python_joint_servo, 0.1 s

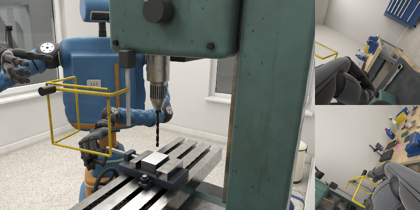R joints 48 53 -23 119 -120 47 -73, 564 -196 1272, 33 94 -12, 93 -34 -14, 96, tips 17 -13 122, 29 106 124, 6 107 125, -18 107 121. L joints 38 6 -57 92 -14 -52 23, 576 -62 936, 60 4 -80, -63 63 -45, 0, tips 16 -42 122, 24 -50 124, 6 -45 63, -14 -43 57. Torso joints 412. Camera 1379 -16 1356, -94 20 -26, 21 98 1
right.servo_j([0.841, 0.918, -0.407, 2.074, -2.100, 0.828, -1.272])
right.gripper.move(0.096)
right.move_thumb(0.017, -0.013, 0.122)
right.move_index(0.029, 0.106, 0.124)
right.move_middle(0.006, 0.107, 0.125)
right.move_ring(-0.018, 0.107, 0.121)
left.servo_j([0.663, 0.103, -1.000, 1.601, -0.245, -0.915, 0.409])
left.gripper.move(0.000)
left.move_thumb(0.016, -0.042, 0.122)
left.move_index(0.024, -0.050, 0.124)
left.move_middle(0.006, -0.045, 0.063)
left.move_ring(-0.014, -0.043, 0.057)
torso.move(0.412)

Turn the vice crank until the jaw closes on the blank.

right.servo_j([0.841, 0.918, -0.407, 2.075, -2.101, 0.828, -1.271])
left.servo_j([0.593, 0.196, -0.993, 1.755, -0.250, -0.951, 0.404])
left.move_thumb(0.020, -0.056, 0.116)
left.move_index(0.023, -0.034, 0.116)
left.move_ring(-0.013, -0.043, 0.057)
